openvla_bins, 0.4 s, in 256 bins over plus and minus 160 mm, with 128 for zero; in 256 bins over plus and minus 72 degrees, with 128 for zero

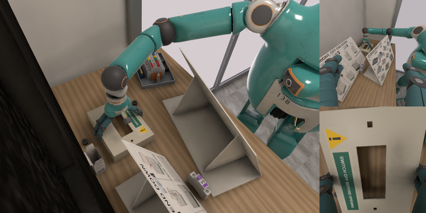R -143 67 827, -6 62 78, -82 41 -39, 126, tips 0 -85 139, 12 86 138, -12 86 138. L 401 95 375, -74 -24 63, 63 -58 51, 126, tips 0 75 145, 12 -74 147, -12 -74 147. Base. Camera 739, 7 -62 -78

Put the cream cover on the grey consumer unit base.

128 127 127 128 128 128 254 128 128 128 128 127 128 128 128 128 128 128 128 128 128 128 255 128 128 128 128 128 128 128 128 128 128 128 128
